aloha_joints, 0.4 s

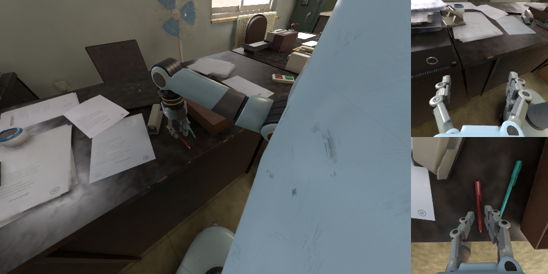R joints 3 19 101 19 -102 -154, 385 -342 31, 0 0 -100, -38 -93 0, 24. L joints -9 37 86 -79 52 -80, 435 325 63, 55 -68 -49, -76 -65 6, 104. Torso joints 493. Camera 112 -69 420, 34 -58 -74, -87 -50 0
[-0.156, 0.652, 1.506, -1.385, 0.907, -1.396, 1.00, 0.060, 0.325, 1.757, 0.331, -1.779, -2.692, 0.23, 0.493]

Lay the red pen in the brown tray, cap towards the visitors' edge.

[-0.153, 0.648, 1.499, -1.385, 0.910, -1.402, 1.00, 0.053, 0.322, 1.753, 0.327, -1.771, -2.694, 0.23, 0.494]
